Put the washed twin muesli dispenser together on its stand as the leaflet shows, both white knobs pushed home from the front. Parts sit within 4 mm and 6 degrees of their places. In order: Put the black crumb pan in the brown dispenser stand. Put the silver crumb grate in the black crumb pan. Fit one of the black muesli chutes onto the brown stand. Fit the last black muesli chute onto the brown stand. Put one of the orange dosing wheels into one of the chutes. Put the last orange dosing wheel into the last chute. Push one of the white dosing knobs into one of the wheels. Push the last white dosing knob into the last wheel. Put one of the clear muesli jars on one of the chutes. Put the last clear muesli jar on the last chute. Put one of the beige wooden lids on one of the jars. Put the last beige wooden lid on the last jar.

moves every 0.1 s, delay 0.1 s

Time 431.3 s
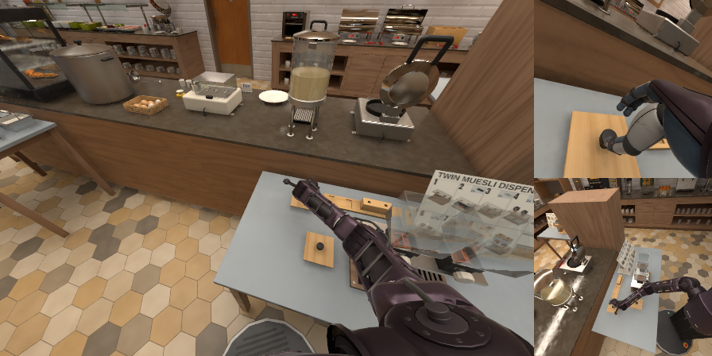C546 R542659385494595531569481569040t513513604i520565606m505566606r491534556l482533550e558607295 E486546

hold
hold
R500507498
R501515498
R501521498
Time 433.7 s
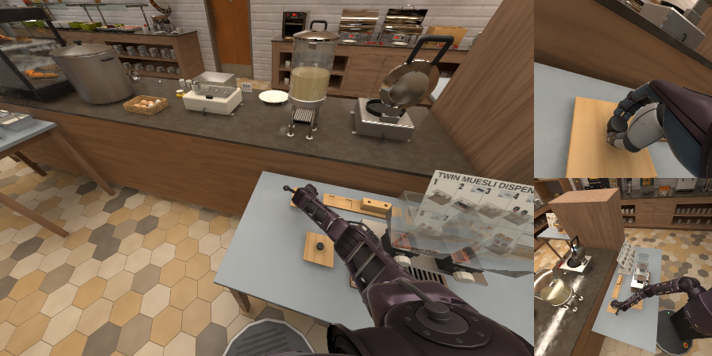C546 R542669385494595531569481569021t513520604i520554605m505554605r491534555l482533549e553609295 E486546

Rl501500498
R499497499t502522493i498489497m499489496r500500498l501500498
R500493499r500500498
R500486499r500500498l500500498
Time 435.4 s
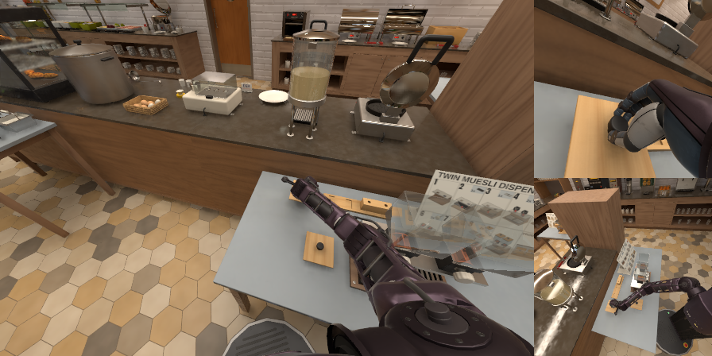C546 R538653385494595532568481570020t512521604i520553605m504554605r492535547l482535543e558606296 E486546

R467457500499494500500
R466455499499493500500
R466451499500492500500e497487513
R468452498500491500500e500483515
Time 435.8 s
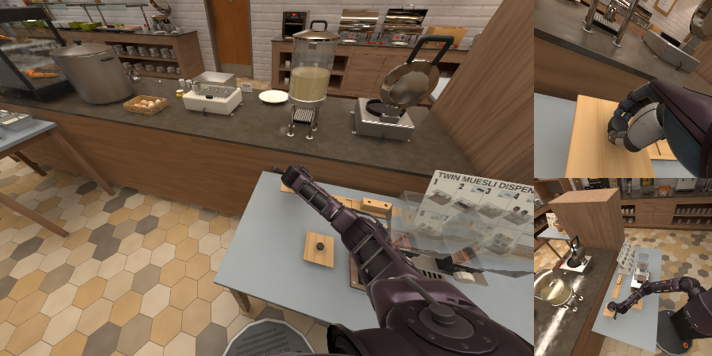C546 R525636385491595530562481576020t512521604i520553605m504554605r492536547l482535543e556603300 E486546

R472453498500491501500e511465523
R478459497500492501500e519449527
R484460497500492500500e521441526
R486456494499491500500e518446519
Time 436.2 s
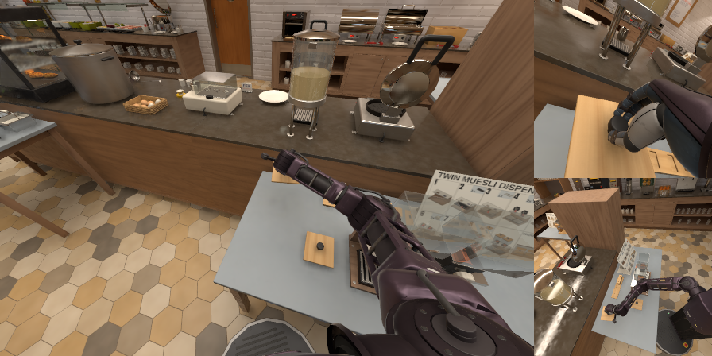C546 R516620385488595530553481583020t512521604i520553605m504554605r492536547l482535543e562587308 E486546

R487448492499488501500e517451513
R490444490499486501500e519451508
R495442488499484501500e522448503
R503444486498482500500e528448495
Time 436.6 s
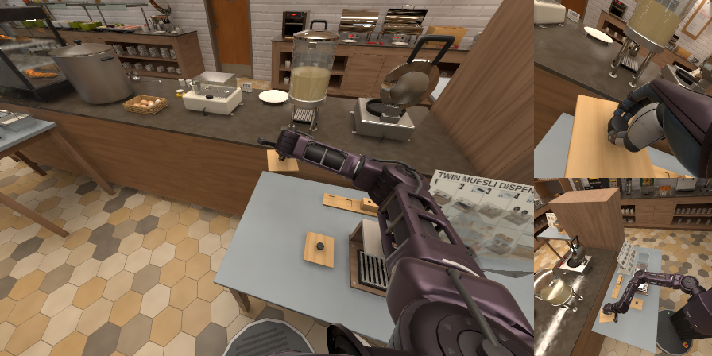C546 R512600381482595526538482591020t512521604i520553605m504554605r492536547l482535543e569567312 E486546

R509447484498481501500e531457488
R516454482499480501500e534468482
R520461480499480501500
R525468480499480500500
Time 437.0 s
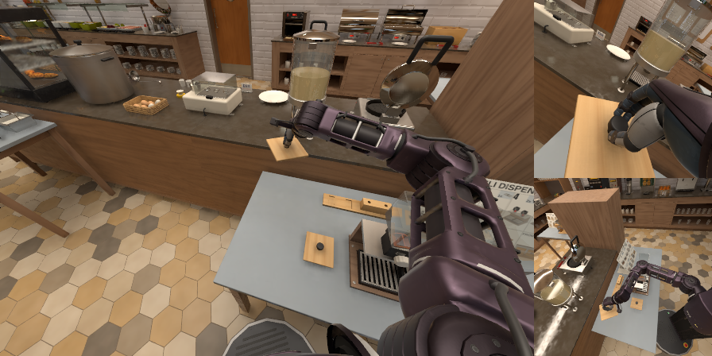C546 R517582375476595519514484598020t512522604i520553605m504554605r492536547l482535543e581554306 E486546

R527471480499479501500
R529476479499479501500
R531479478499479501500
R532482478499480500500
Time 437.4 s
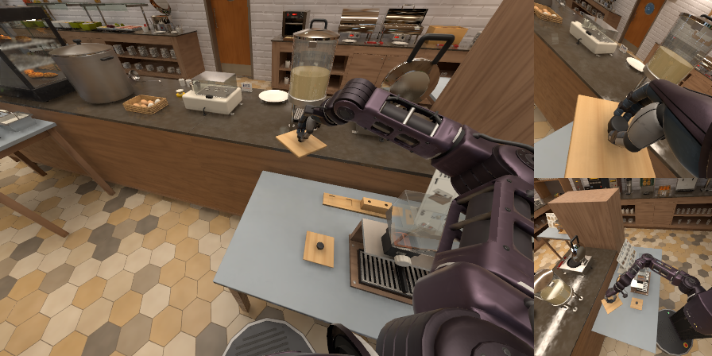C546 R527573367472595510487485598020t512522604i520553605m504554605r492536547l482535543e592551296 E486546

R531484480499480500500
R528487481499481500500
R525489484499483500500
R520491486499486500500
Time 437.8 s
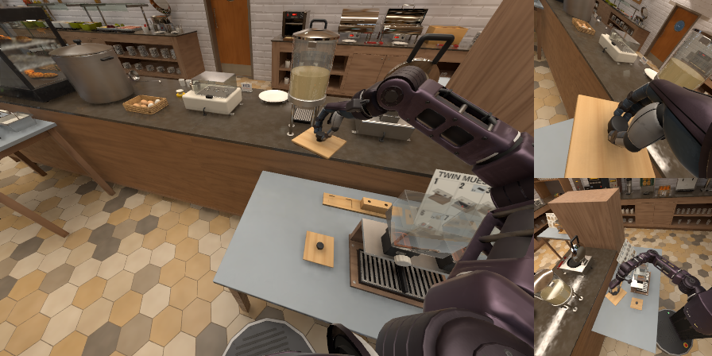C546 R538568359470595502462486592020t512522604i520553605m504554605r492536547l482535543e599551287 E486546

R516492489499489500500
R511494491499492500500
R508495493500495500500
R504497496500497500500
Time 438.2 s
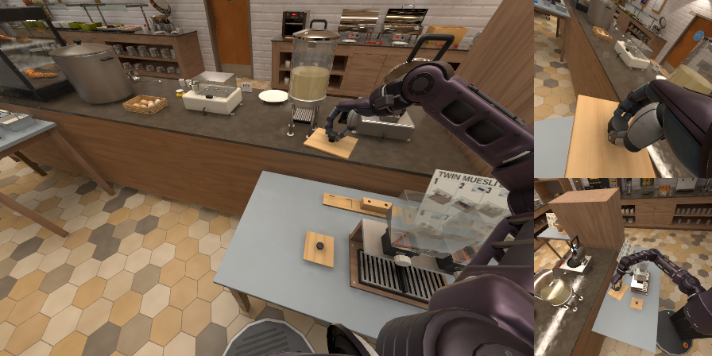C546 R543565356470595498452487587020t512522604i520553605m504554605r492536547l482535543e601550284 E486546

hold
hold
hold
R499499499
hold
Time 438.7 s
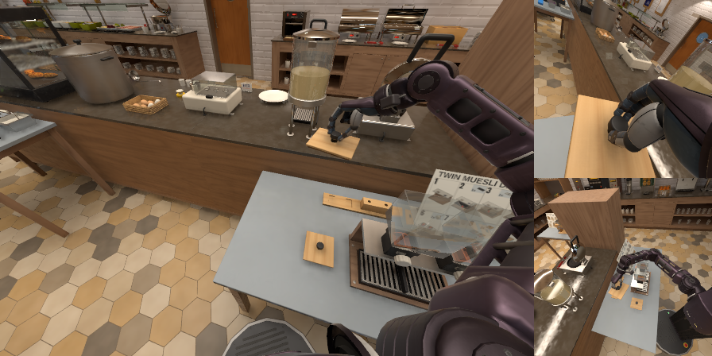C546 R544565355470595497451487586020t512522604i520553605m504554605r492536547l482535543e601550283 E486546

R500500498
hold
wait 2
B499499499
B495494494
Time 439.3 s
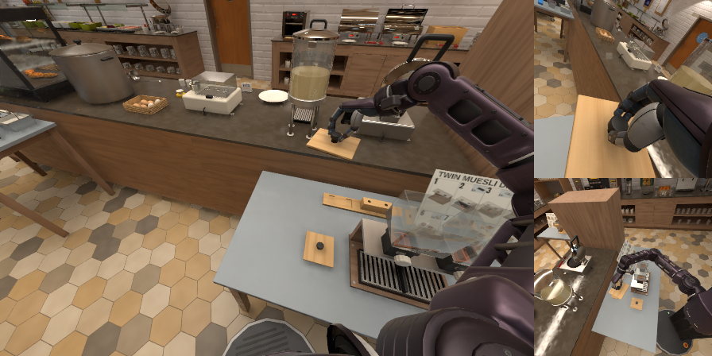C546 R544566355470595497451487586020t512522604i520553605m504554605r492536547l482535543e602551283 E486546

B488485484
B479474473
B471464462
B465457455
